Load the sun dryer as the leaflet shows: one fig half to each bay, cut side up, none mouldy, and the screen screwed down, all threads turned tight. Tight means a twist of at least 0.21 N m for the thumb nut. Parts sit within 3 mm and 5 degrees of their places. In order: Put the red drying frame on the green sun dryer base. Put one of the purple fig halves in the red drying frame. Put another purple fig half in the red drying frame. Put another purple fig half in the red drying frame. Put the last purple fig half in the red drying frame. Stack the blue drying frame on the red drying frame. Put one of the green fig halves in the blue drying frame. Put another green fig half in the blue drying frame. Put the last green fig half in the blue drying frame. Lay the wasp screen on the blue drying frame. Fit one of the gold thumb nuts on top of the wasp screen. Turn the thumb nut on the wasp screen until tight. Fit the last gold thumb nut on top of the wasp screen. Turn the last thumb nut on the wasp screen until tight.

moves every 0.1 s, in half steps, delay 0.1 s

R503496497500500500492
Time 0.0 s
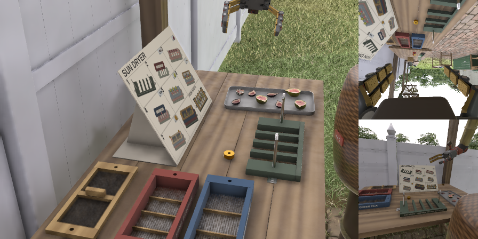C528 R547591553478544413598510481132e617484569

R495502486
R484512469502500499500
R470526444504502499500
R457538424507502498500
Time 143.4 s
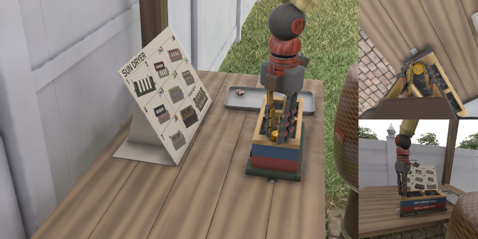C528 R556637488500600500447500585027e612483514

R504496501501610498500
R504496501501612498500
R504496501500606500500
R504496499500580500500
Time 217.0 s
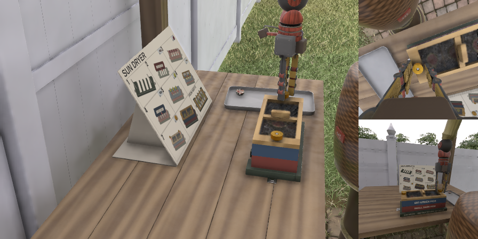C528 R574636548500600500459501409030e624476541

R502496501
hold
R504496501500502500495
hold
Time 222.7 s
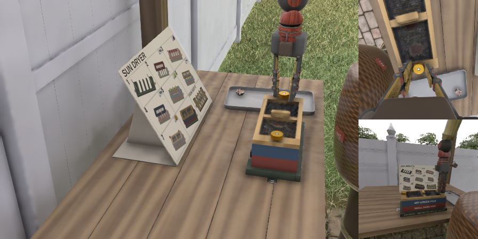C528 R574637548500600501404500529036e624476541

Re479488502
hold
hold
hold
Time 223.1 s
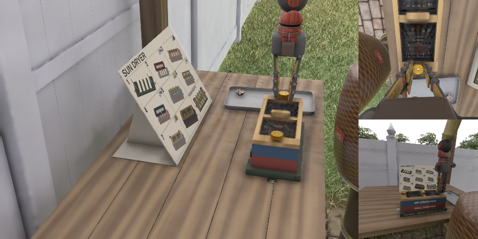C528 R574637548500600501403500525028e623476541

R504496501500544500500
R504496501500590500500
R504496501500612500500
R504496501500614500500
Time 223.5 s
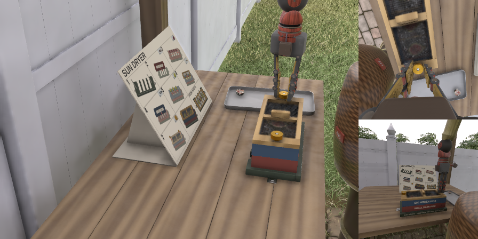C528 R574637548500600501420500560027e623476541

R504496499500614500500
R504496499500616500500
R504496499500616500500
R505496497500614500500
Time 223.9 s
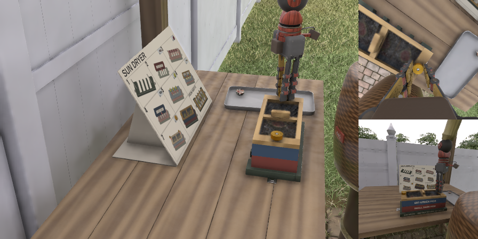C528 R574637549500600501488499599027e623476541

R505496497500614500500
R505496497500614500500
R505496497500614500500
R503496497500610500500
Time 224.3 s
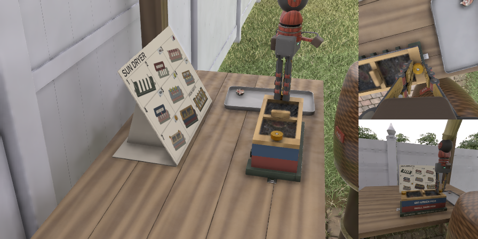C528 R574637549500600501563500577027e624476541

R503496497500582500500
R503496497500552500500
R503496497500536500500
R501496496500532500500
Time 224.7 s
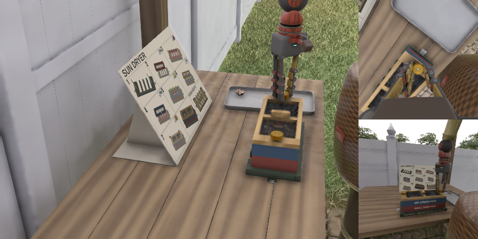C528 R574637549500600501593500536027e624476541

R501496496498530499500
R501496496498530499500
R501496496500532500500
R501496496500532500500
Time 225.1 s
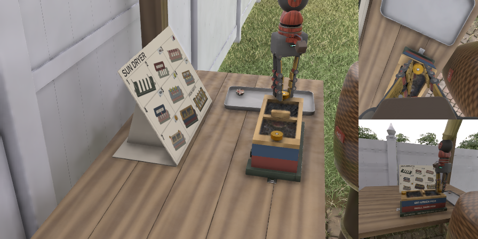C528 R574637549500600501599500515027e624476541

R501496496500532500500
R501496496498532499500
R501496496498530499500
R501496496500530500500
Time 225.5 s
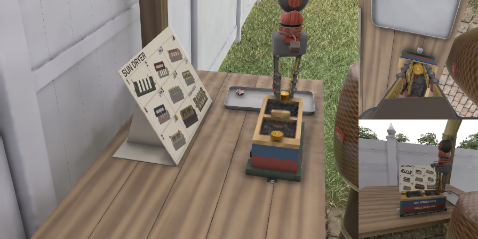C528 R574637549500600501600500493027e623476541

R501496496500532500500
R501496496499532502500
R501496498498532501500
R501496498498532499500
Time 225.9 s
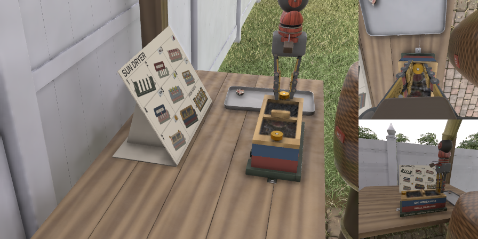C528 R574637549500600501596500472027e624476541

R501496498500532500500
R501496498500530500500
R501496498500524500500
R501496498498516499500
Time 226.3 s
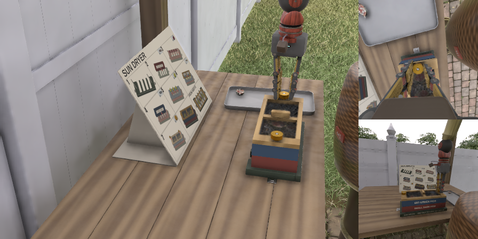C528 R574637548500600501588501453027e624476541

R500496500498512499500
R500496500498512499500
R502496501500512500500
R502496501500512500500
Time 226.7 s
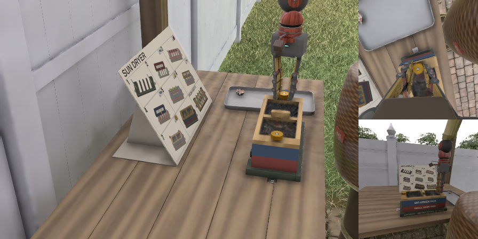C528 R574637548500600500584500446027e623476541

R502494501500512500500
R502494501500512500500
R502494501500512500500
R502494501500512500500
